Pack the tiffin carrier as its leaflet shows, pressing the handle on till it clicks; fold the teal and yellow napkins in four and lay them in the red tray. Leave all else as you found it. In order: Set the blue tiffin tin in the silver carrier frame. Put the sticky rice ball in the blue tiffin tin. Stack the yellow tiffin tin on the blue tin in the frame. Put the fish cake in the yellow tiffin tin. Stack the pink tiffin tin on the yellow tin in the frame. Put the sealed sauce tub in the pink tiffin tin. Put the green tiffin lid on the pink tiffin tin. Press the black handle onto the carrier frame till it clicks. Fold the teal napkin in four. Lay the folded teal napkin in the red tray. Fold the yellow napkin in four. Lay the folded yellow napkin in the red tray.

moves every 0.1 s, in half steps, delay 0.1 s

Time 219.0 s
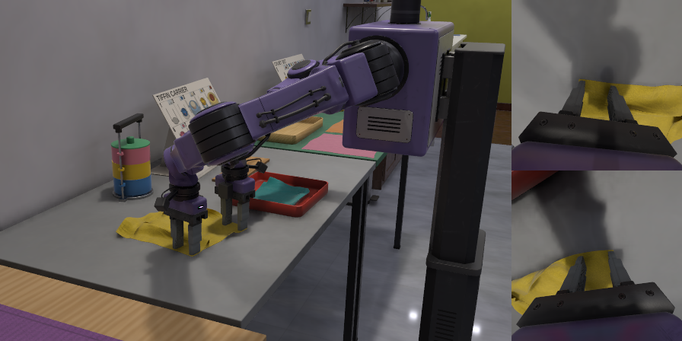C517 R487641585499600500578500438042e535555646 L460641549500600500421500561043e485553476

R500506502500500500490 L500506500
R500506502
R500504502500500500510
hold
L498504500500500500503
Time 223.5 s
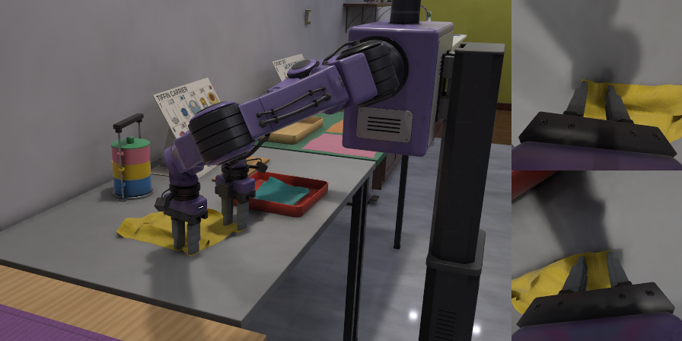C517 R487641585499600500578500438037e535555646 L460641549500600500421500561037e485553476

L500506500500500500497
hold
hold
R500506502500500500492 L498506500500500500496
hold
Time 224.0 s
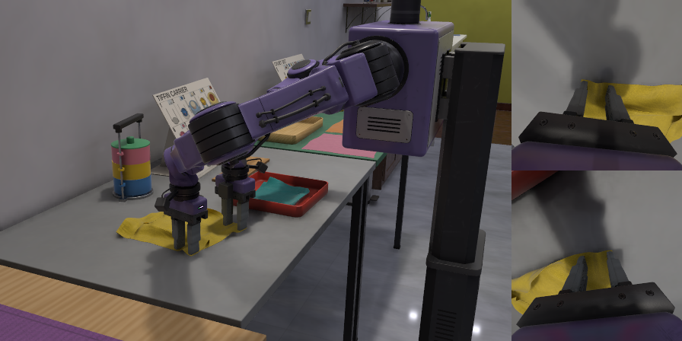C517 R487641585499600500578500438037e535555646 L460641549500600500421500561031e485553476

R500506502500500500490
hold
R500508502500500500510
hold
R500506500500500498493 L500506500500500500495
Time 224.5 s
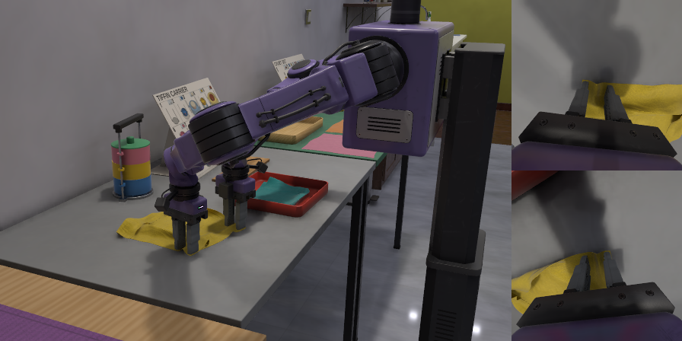C517 R487641585499600500578500438032e535555646 L460641549500600500421500561031e485553476

hold
R498506500500500500490
L498506500
R500506502500500500509
hold
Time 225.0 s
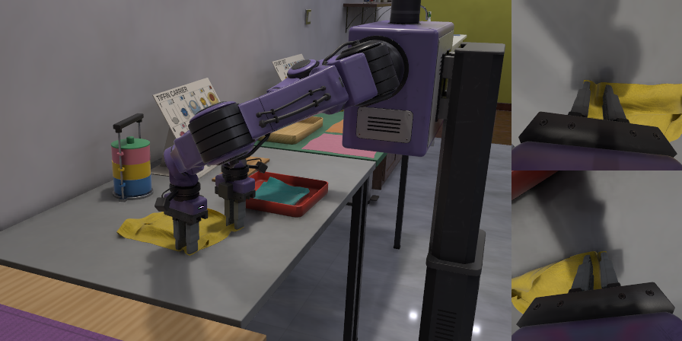C517 R487641584499600500578500438017e534555646 L460641549500600500421500561026e485553476

hold
hold
R500506502500500500494 L498506500500500500494
hold
hold
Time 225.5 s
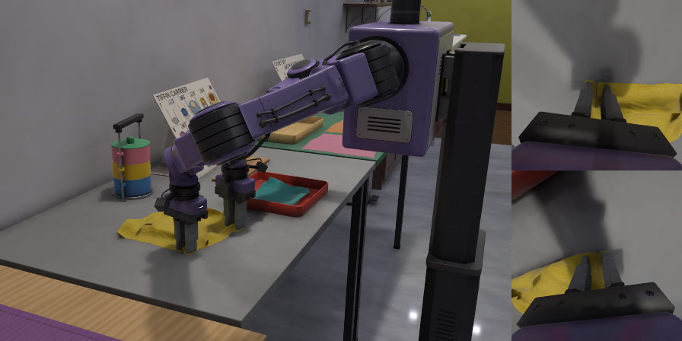C517 R487641585500600500578500438020e534555646 L460641549500600500421500561020e485553476

hold
R500506500500500500495 L500506500500500500496
hold
R500506500500500500495 L500506500500500500494
hold
